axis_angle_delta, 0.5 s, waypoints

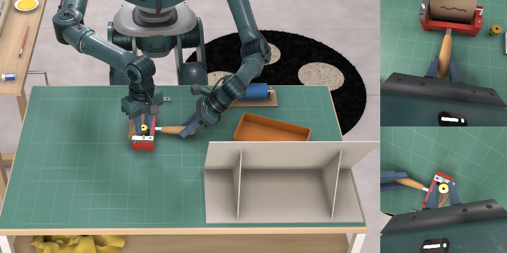R 587 -80 89, 0 -1 -100, 52 -85 1, 23. L 540 43 19, 4 -69 -72, -97 13 -18, 25. Base. Camera 1904 -114 1344, -72 9 -69, 11 99 2

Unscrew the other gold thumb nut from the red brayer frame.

right position: 0.0 0.0 1.0; rotation: -0.01 -0.10 -1.00 0.6; gripper: 0.0
left position: 0.0 -0.1 0.0; rotation: 0.59 0.12 -0.80 0.5; gripper: 0.0
base: 0.0 0.0 0.0
